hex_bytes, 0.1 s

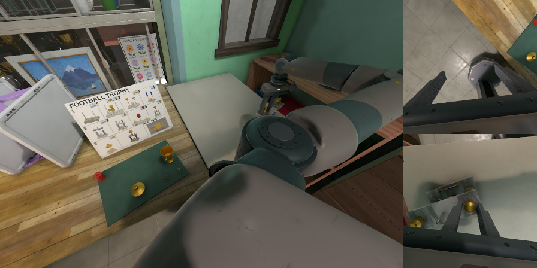R 369 509 611, 0 100 0, -98 0 -21, 37. L -503 311 -172, 0 100 0, 23 0 97, 128. Base. Head -55 50. Camera 706, 0 76 65, 100 0 0

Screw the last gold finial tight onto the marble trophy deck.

8047FE801800800800FF5800800800800800800000800800800800800
